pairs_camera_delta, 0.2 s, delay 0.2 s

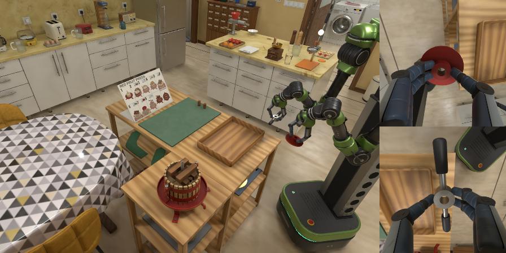R 546 -60 1545, -3 80 60, 79 38 -47, 28, tips 0 -22 145, 12 24 146, -12 23 146. L 545 54 1242, -18 78 60, -60 -57 56, 28, tips 0 22 144, 12 -23 147, -12 -23 147. Base. Camera 1844, 2 -80 -60

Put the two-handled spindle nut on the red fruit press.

R: position x=-1 y=+0 z=+0 grip=-14 thumb thumb_x=+0 thumb_y=+23 thumb_z=-9 index index_x=+0 index_y=-24 index_z=-9 middle middle_x=+0 middle_y=-21 middle_z=-8 | L: position x=+0 y=-1 z=-1 grip=-14 thumb thumb_x=+0 thumb_y=-24 thumb_z=-10 index index_x=+0 index_y=+23 index_z=-9 middle middle_x=+0 middle_y=+25 middle_z=-10 | base forward=+71 left=+86 turn_left=-7.6
